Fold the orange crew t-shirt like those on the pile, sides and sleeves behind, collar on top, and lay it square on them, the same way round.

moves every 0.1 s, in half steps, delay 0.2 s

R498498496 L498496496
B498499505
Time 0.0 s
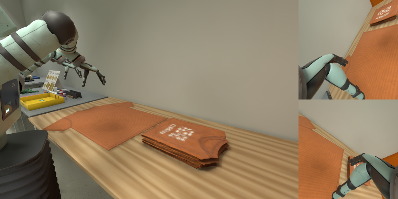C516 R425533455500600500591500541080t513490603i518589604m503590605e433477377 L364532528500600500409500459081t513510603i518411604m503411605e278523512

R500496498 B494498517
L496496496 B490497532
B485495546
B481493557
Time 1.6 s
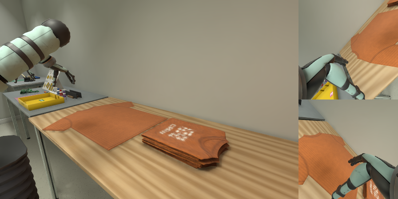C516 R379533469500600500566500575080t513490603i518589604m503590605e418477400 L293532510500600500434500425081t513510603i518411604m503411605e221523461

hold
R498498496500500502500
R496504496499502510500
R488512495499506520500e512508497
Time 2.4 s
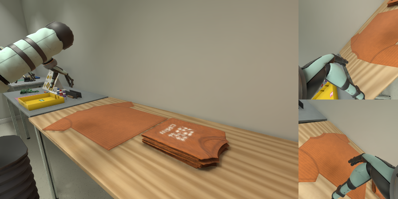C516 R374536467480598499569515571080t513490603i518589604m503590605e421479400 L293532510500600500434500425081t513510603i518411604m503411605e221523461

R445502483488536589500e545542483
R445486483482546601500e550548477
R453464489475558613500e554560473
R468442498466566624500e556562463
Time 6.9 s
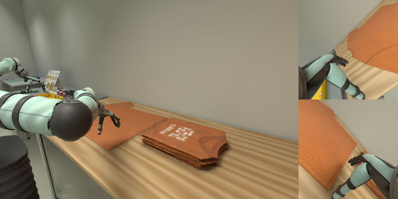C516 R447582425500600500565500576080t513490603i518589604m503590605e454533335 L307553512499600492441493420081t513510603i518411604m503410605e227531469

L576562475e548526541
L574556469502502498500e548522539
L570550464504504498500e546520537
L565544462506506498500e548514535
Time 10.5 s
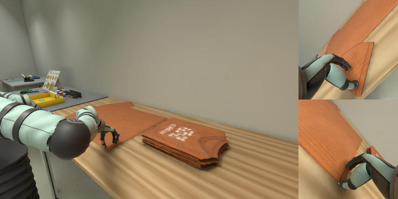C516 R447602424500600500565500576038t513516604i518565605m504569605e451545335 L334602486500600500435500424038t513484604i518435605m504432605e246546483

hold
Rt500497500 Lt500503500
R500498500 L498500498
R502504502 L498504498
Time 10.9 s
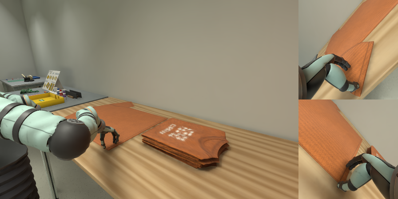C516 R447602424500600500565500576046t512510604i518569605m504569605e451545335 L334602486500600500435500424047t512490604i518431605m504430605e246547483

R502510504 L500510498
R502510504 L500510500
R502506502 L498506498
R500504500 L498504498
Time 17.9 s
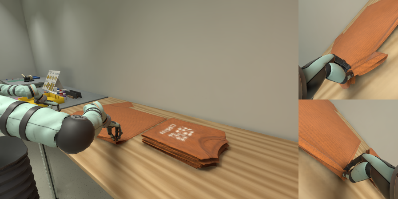C516 R452598430500600500565500576000t514537603i518547605m501544603e452544340 L342587495500600500435500424000t514462602i518451605m504454603e252540489

R509484511 L532464536
R509486511 L534468538
R511486513 L536472538
R513488513 L538474540
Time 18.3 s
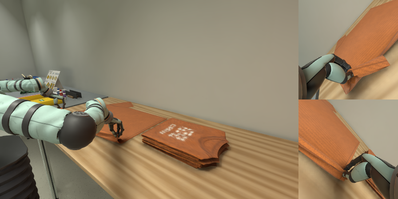C516 R454595433500600500565500576000t514537603i518547605m501544603e453542342 L349579502500600500435500424000t514462602i518451605m504454603e259538493

R511490513 L537478544
R511492513 L539482545
R513492513 L541486545
R513494515 L541490547
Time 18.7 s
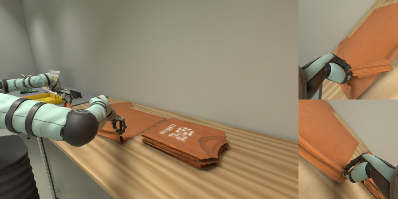C516 R457593436500600500565500576000t514537603i518547605m501544603e453542344 L357574512500600499435499424000t514462602i518451605m504454603e267538496

R513496515 L541494547
R513496515 L541500547
R513498513 L539504545
R511500513 L539508545
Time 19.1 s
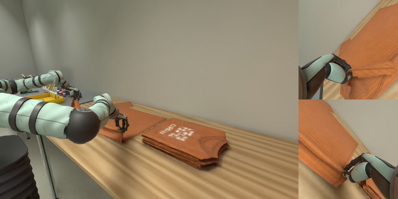C516 R460592440500600500565500576000t514537603i518547605m501543603e453542347 L367572523500600499435499424000t514462602i518451605m504454603e278540499

R511500513 L537512544
R511502513 L535516542
R509504513 L536520540
R509506511 L534524538
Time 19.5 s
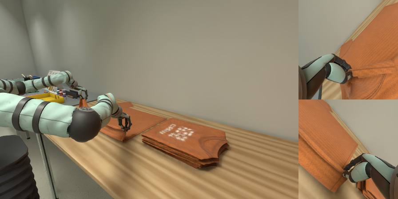C516 R463593443500600500565500576000t514537603i518547605m501543603e453542351 L376574534500600499435499424000t514462602i518451605m504455603e289542499

R511506511 L532526536
R509506511 L528528534
R507508508 L524532530
R506510506 L522536525
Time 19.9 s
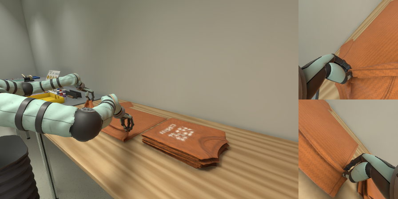C516 R466595446500600500565500576000t514537603i518547605m501543603e452544354 L384580543500600499435499424000t514462602i518451605m504454603e299544498

R504510506 L519538523
R504510504 L515540519
R504512504 L513542515
R504512502 L509544511
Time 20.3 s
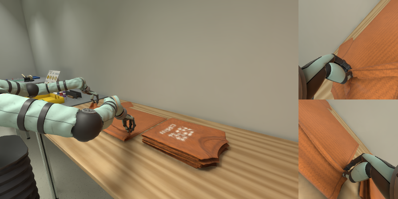C516 R468597448500600500565500576000t514537603i518547605m501543603e451545356 L389588549500600499435499424000t514462602i518451605m504454603e308546496

R500512502 L505544508
R500512500e499502510 L502540504
L498524500
R498498498
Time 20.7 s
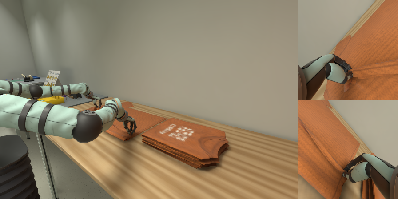C516 R469601449500600500565500576000t514537603i518547605m501543603e451547357 L392598552500600499435499424000t514462602i518451605m504454603e315548493

hold
hold
hold
hold
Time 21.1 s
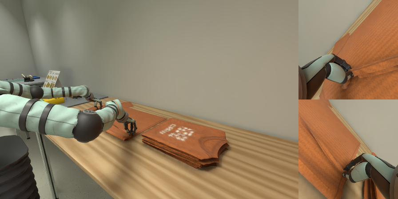C516 R469602449500600500565500576000t514537603i518547605m501543603e451547357 L392602552500600500435500424000t514461602i518451605m504454603e316550493

R502500504 L500498498
R504500506m503491495 L500500500i498527486
R504498504t503527484i498479489m503493497 L500500502t503476486i498521490m500507497
R504498504t500509496i499491496m501499500 L502498500t501494498i499509497m499500500
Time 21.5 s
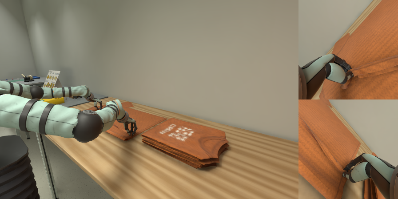C516 R469602450500600500565500576000t514537603i518547605m501543603e451547358 L392602553500600500435500424000t514461602i518451605m504454603e317550492

R504496504t499492501i499502500m500507502 L502496500t499509502i499499500m499495501
R504496504t498493501i499501500m500505502 Lt499510502m500495501
R502496504t499487501i500506500m501510501 L500496500t499515502i499495500m500492501
R502496504t499492501i500503500m500503500 L500496500t499508501i500497500m500497501
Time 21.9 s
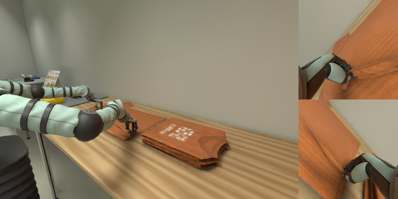C516 R470602451500600500565500576001t513534604i518549605m503547605e451547359 L393602554500600500435500424002t513465603i518451605m503452604e319549492

R502496504t500491500i500507500m500507500 L500494500t500508500i500494500m500494500
R502496504t500498500i500502500m500502500 L500496500t500502500i500498500m500498500
R504496502t500495500i500506500m500506500 L500496500t500505500i500494500m500494500
R504498502t500499500i500502500m500502500 L500496500t500502500i500497500m500497500
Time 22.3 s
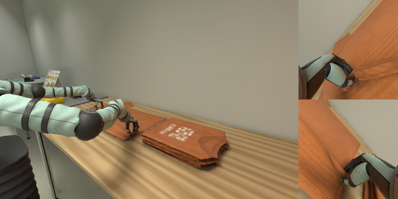C516 R471602453500600500565500576019t512523604i518554605m503554605e450547360 L394602554500600500435500424019t513477604i517446605m503445605e320548492

R502498504t500494500i500507500m500506500 Lt500506500i500494500m500494500
R502496504t500498500i500502500m500502500 L500496500t500502500i500498500m500498500
R502496502t500493500i500506500m500507500 Lt500507500i500494500m500494500
R502496502t500498500i500501500m500502500 L500494500t500503500i500498500m500498500
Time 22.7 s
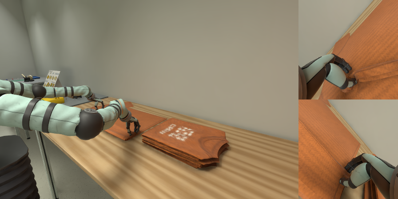C516 R472602454500600500565500576027t512520604i518559605m503559605e450547362 L394602555500600500435500424028t513480604i517440605m503440605e322548491

R504496504t500493500i500507500m500507500 L500496500t500507500i500493500m500493500
R504496504 Lm500495500
hold
hold
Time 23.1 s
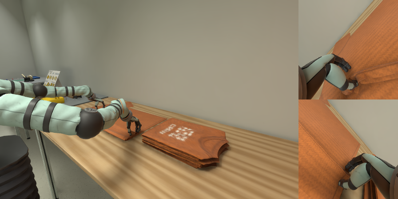C516 R473602455500600500565500576038t512514604i518564605m503565605e450547363 L395602556500600500435500424038t512486604i517435605m503435605e324546490

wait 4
L496494496
L494494494
hold
hold
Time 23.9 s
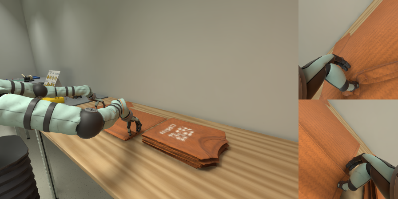C516 R474602455500600500565500576043t512511604i518567605m503568605e450547363 L395602556500600500435500424044t512488604i518432605m503432605e324546490

hold
B504500500
B515500500
B528500500
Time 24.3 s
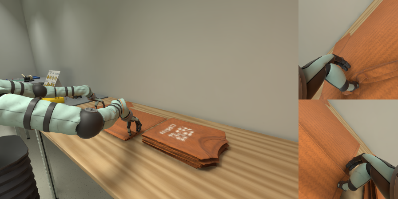C516 R474602455500600500565500576043t512511604i518567605m503568605e450547363 L395602556500600500435500424044t512488604i517432605m503432605e323547491

B537500500
B540500500
B535500500
B524500500
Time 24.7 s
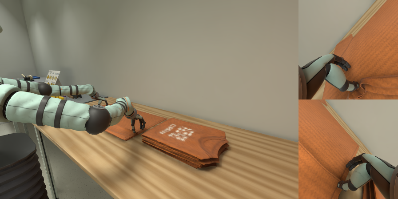C516 R480602463500600501565500576043t512511604i518567605m503568605e457547372 L402602563500600500435500424044t512489604i517432605m503432605e332547498

hold
R489486489500500498500
hold
hold
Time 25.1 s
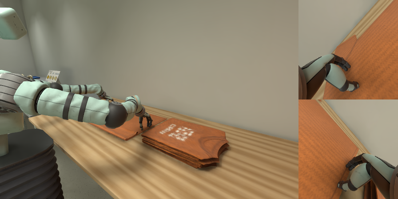C516 R489603472500600500565500576043t512511604i518567605m503567605e464547379 L410603573500600499435499424044t512489604i517432605m503432605e337547507

hold
hold
hold
hold
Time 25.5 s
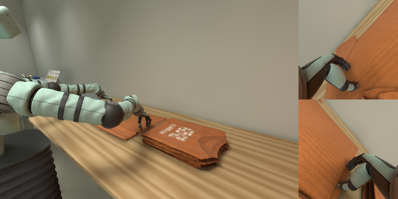C516 R488602471500600500565500576043t512511604i518567605m503567605e464547380 L409602571500600500435500424044t512489604i517432605m503432605e338547506

hold
hold
hold
hold
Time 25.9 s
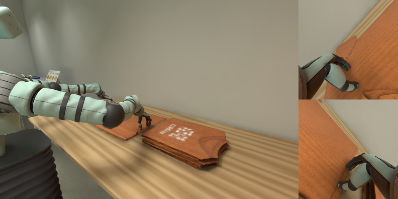C516 R488602471500600500565500576043t512511604i518567605m503567605e464547379 L409602571500600500435500424044t512489604i518432605m503432605e338547507

hold
R498492498 L496492496
R502480502t501497500i500502500m500502500 L498480494t500503500i500498500m500498500
R507466510 L500468494
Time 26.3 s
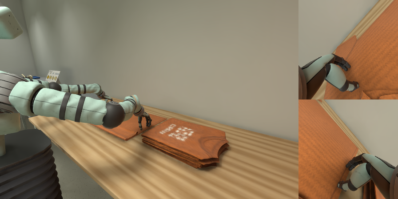C516 R488602471500600500565500576043t512511604i518567605m503567605e464547380 L409602572500600500435500424044t512489604i518432605m503432605e338547507

R517454521i500502500m500502500 L500456496
R524446530t500499500 L502448496
R528446534 L506450494
R526452532 L506458496
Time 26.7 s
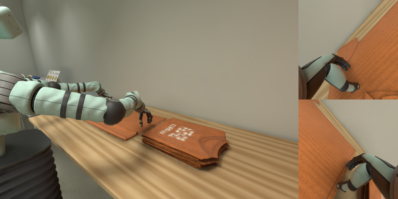C516 R490596474500600500565500576048t513509604i518569605m503569605e464544382 L410596571500600500435500424048t512491604i518431605m503431605e336545508

R517470517 L500476496
R504488504 L498488496
hold
hold
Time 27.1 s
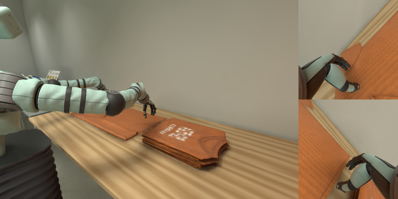C516 R496587480500600499565501576048t513509604i518570605m503570605e463540390 L411589571500600500435500424048t512491604i518431605m503430605e336542509

hold
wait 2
L498498498
hold
hold
